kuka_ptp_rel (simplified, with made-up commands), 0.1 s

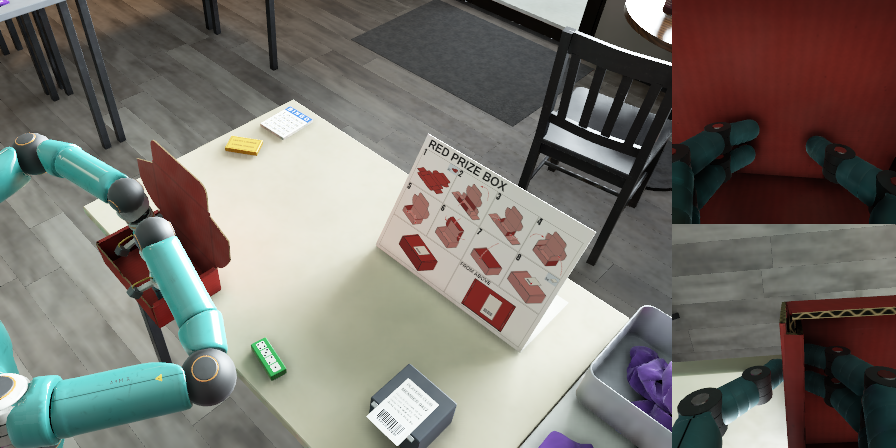R joints 108 60 -57 114 93 -101 -10, 466 -120 831, 1 0 -100, 2 100 0, 7, tips 0 -5 143, 12 19 145, -12 19 145. L joints 118 47 -69 102 83 -91 -10, 530 23 819, 18 -4 -98, 2 100 -3, 37, tips 0 26 143, 12 -27 144, -12 -30 147. Torso joints 306. Base. Camera 163 -921 1913, 49 50 -72, 73 -68 2

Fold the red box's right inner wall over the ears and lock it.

R: GRIP(0.0)
R: SET_thumb({thumb_x 0.0, thumb_y 1.8, thumb_z -1.8})
R: SET_index({index_x 0.0, index_y -1.9, index_z -0.7})
R: SET_middle({middle_x 0.0, middle_y -1.8, middle_z -0.8})
L: GRIP(44.1)
